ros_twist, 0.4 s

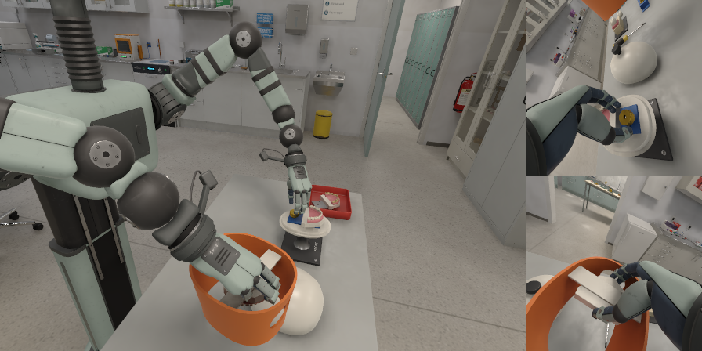R 543 -163 1101, 8 42 -91, 98 -20 0, 54, tips 13 6 105, 21 73 105, 5 71 105, -8 37 47. L 500 222 992, 0 1 -100, -65 76 1, 37, tips 13 -15 104, 20 -64 106, 5 -64 106, -8 -34 55. Base. Camera 665 -438 1448, -33 82 -47, 92 40 4

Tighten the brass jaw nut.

right_twist: {linear: {x: 0.000, y: -0.001, z: 0.000}, angular: {x: 0.00, y: 0.00, z: 0.00}}
right_gripper: {position: 0.039}
right_thumb: {thumb_x: 0.000, thumb_y: 0.000, thumb_z: 0.000}
right_index: {index_x: 0.000, index_y: 0.000, index_z: 0.000}
right_middle: {middle_x: 0.000, middle_y: 0.000, middle_z: 0.000}
right_ring: {ring_x: 0.000, ring_y: 0.000, ring_z: 0.000}
left_twist: {linear: {x: -0.001, y: -0.004, z: 0.000}, angular: {x: -0.01, y: 0.01, z: 1.97}}
left_gripper: {position: 0.037}
left_thumb: {thumb_x: 0.000, thumb_y: 0.000, thumb_z: 0.000}
left_index: {index_x: 0.000, index_y: 0.000, index_z: 0.000}
left_middle: {middle_x: 0.000, middle_y: 0.000, middle_z: 0.000}
left_ring: {ring_x: 0.000, ring_y: 0.000, ring_z: 0.000}
cmd_vel: {linear: {x: 0.000, y: 0.000}, angular: {z: 0.000}}
